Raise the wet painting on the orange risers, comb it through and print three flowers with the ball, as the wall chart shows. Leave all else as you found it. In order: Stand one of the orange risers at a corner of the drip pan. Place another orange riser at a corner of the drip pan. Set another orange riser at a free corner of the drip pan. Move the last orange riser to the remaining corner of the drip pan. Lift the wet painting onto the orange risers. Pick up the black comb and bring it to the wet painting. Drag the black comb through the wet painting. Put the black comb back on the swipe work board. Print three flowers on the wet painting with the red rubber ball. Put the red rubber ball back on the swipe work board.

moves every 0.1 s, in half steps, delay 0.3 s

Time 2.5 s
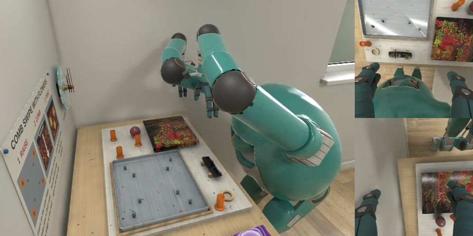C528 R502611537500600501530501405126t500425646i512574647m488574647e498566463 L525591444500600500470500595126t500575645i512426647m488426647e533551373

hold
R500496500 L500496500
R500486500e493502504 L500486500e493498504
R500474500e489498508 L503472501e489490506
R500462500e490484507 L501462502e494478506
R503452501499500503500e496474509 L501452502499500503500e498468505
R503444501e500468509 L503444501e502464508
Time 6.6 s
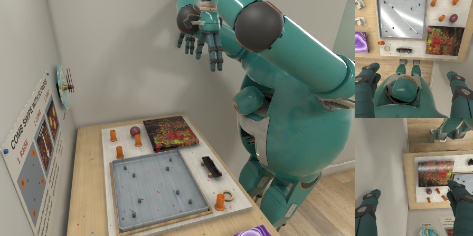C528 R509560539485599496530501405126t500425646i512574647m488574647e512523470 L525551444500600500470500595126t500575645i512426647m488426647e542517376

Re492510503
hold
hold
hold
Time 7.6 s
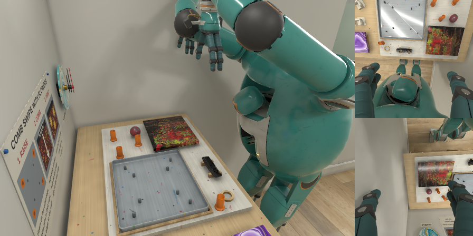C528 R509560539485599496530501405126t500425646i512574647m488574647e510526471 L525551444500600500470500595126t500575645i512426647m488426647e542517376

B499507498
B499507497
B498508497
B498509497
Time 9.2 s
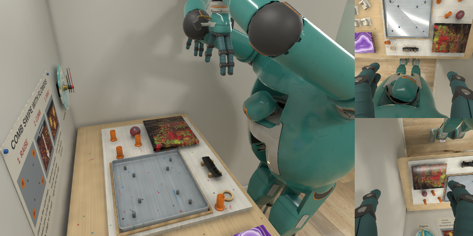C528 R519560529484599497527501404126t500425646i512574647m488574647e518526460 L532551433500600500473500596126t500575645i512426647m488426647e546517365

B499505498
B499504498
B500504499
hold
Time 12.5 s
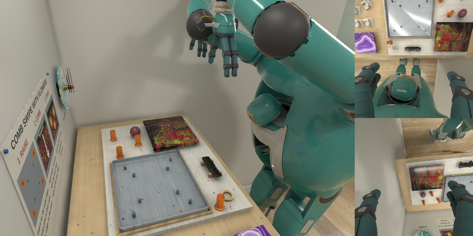C528 R522560526484599497525501403126t500425646i512574647m488574647e520526458 L534551430500600500474500597126t500575645i512426647m488426647e547517362

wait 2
B498501499
B491506494
B483511488
B482511487
B490506493
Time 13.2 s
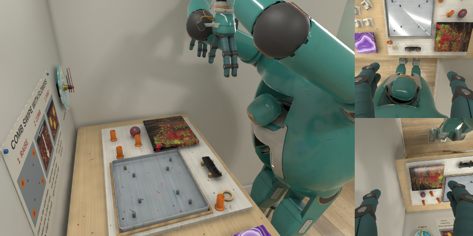C528 R523560526485599497525501403126t500425646i512574647m488574647e522526458 L534551430500600500475500597126t500575645i512426647m488426647e549517361

B497506494
B499512489
B497520481
B495526475
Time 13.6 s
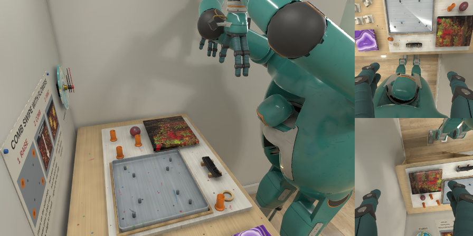C528 R534559526483599497522501403126t500425646i512574647m488574647e529526458 L543550430499600500478500597126t500575645i512426647m488426647e552517361

B493528473
B493527474
B495523478
B497515485
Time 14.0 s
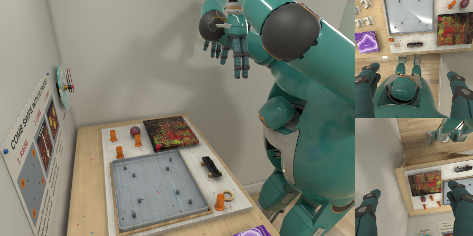C528 R542560522484599498516501401126t500425646i512574647m488574647e534525454 L545551426499600500484500599126t500575645i512426647m488426647e551517356

B499506494
hold
hold
hold
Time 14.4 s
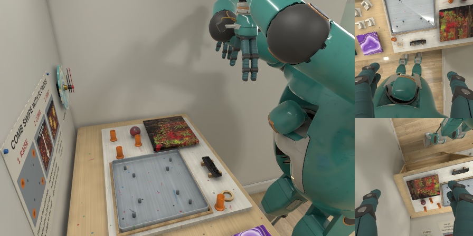C528 R551560518484599499510501401126t500425646i512574647m488574647e538526451 L548551422500600500489500599126t500575645i512426647m488426647e551517352

hold
hold
hold
hold
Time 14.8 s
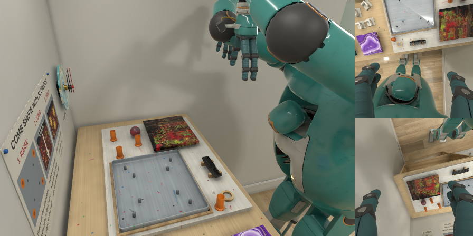C528 R550560519484599499511501401126t500425646i512574647m488574647e538526452 L547551423500600500489500599126t500575645i512426647m488426647e551517353

hold
hold
E501499
E500488
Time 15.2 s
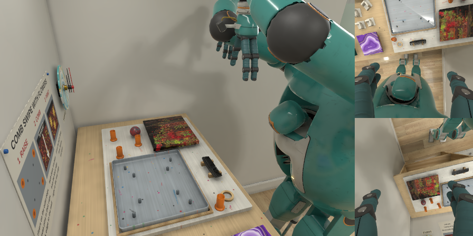C528 R551560519484599499511501401126t500425646i512574647m488574647e538526452 L548551423500600500489500599126t500575645i512426647m488426647e551517353

E500470
E500458
E500463
hold
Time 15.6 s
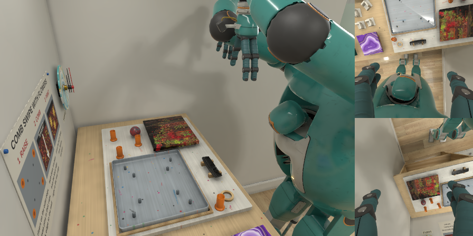C528 R551560519484599499511501401126t500425646i512574647m488574647e538526452 L548551423500600500489500599126t500575645i512426647m488426647e551517353

hold
hold
hold
hold
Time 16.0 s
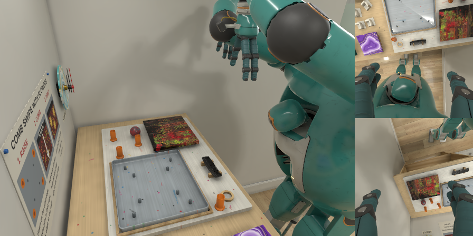C528 R551560519484599499511501401126t500425646i512574647m488574647e538526452 L548551423500600500489500599126t500575645i512426647m488426647e551517353

hold
R488506492t500501500i500499500m500499500e508496482 L496516491500502500500t500498500i500502500m500502500e503498485
R472512481t500510500i500490500m500490500e516494462 L493536479500504502500t500490500i500510500m500510500e507494466
R452518467t500512500i500488500m500488500e529492443 L488558464501504504500t500488500i500512500m500512500e512496448
R438522458t500511499i500489499m500489499e539490432 L484576452501506504500t500489500i500511500m500511500e504516440
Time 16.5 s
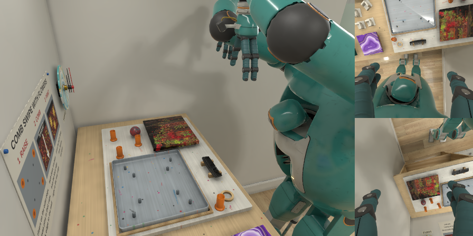C528 R550561518484599499510501401126t500425646i512573647m488573647e539525450 L547552422500600500490500599126t500575646i512427647m488427647e551517351

R428524452502500502500t500508499i500490499m500490499e541492432 L483584446499508504500t500492500i500511500m500511500
R422530449t500506500i500489500m500489500e528514441 L480592445499508504500t500494500i500511500m500511500
R420530451500502502500t500506500i500488500m500488500e525516452 L480590445501508506500t500495500i500511500m500511500
R422528451501502504500t500506500i500488500m500488500e520518461 L480586445501506506500t500494500i500511500m500511500
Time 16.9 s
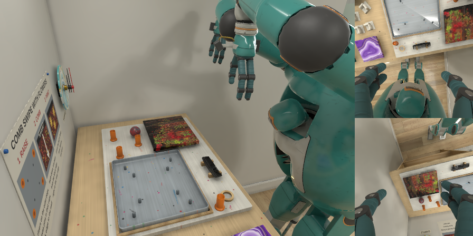C528 R537566509484599499510501401102t500439645i512559647m488559647e546524437 L544568412496600500495500600102t500561646i512441647m488441647e551521339

R424530449t500507500i500488500m500488500e511534467 L483590446499506506500t500493500i500511500m500511500
R422530451t500508500i500488500m500488500e504542472 L483592446499508506500t500492500i500511500m500511500e505562446
R422528451500500502500t500509500i500488500m500488500e504536479 L480586445501508506500t500491500i500512500m500512500e511564445
R422534449500500502500t500509500i500488500m500488500e500536482 L480592445501508504500t500491500i500512500m500512500e515562448
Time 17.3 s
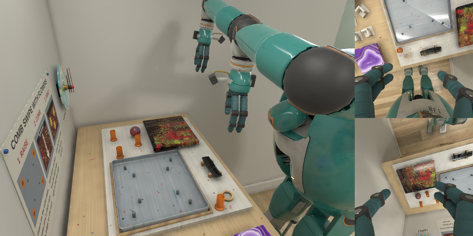C528 R519573498483599500510502400081t500447646i512544647m488544647e550530428 L540589400492600500500500600081t500553646i512455647m488455647e551533326

R422528449501502504500t500509500i500495500m500495500e501530487 L483584448499508506500t500491500i500505500m500505500
R422526451t500509500i500495500m500495500 L484576454499506506500t500492500i500505500m500505500
R422532451500500502500t500512500 L488560464500504502500t500489500i500504500m500504500
R422530451t500502500 L491540477500504502500t500498499i500503499m500503499
